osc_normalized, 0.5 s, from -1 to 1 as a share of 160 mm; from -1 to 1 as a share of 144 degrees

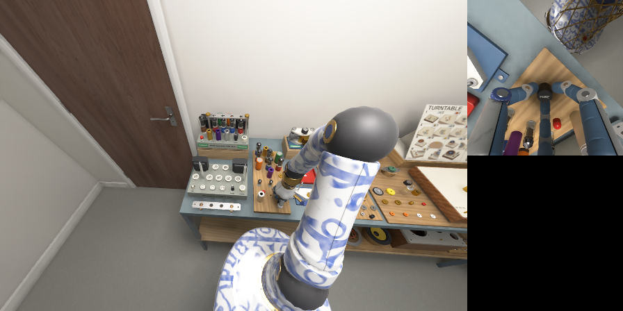R 378 -54 901, 0 0 -100, -19 98 0, 27, tips 0 -21 146, 18 11 147, -19 11 147. Base. Head 3 48. Camera 19 155 1613, 67 4 -74, 5 -100 0

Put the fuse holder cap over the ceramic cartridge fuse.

[0.000, 0.000, 0.000, 0.000, 0.000, 0.000, 0.92, 0.000, 0.057, -0.021, -0.072, -0.042, -0.036, 0.069, -0.043, -0.034, 0.000, 0.000, 0.000, 0.000, 0.000]
